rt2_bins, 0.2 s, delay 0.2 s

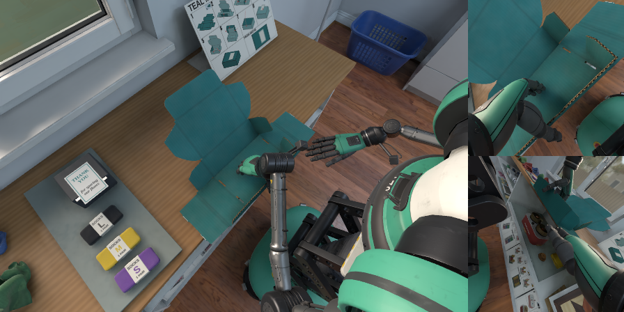R 213 -237 745, 18 19 -96, 65 71 26, 29, tips 56 104 74, 26 143 97, 5 154 102, -17 145 97, -40 123 85. L 355 25 814, -28 7 -96, -93 24 29, 96, tips 15 9 123, 21 -106 124, 4 -106 125, -13 -107 122, -28 -105 102. Base. Camera 248 317 1545, 27 -37 -89, -77 -64 3

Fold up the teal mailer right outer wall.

0 148 131 122 125 119 121 178 128 128 128 128 128 128 128 128 128 128 128 128 128 128 128 128 128 128 128 128 128 0 128 128 128 128 128 128 128 128 128 128 128 128 128 128 128 128 128 128
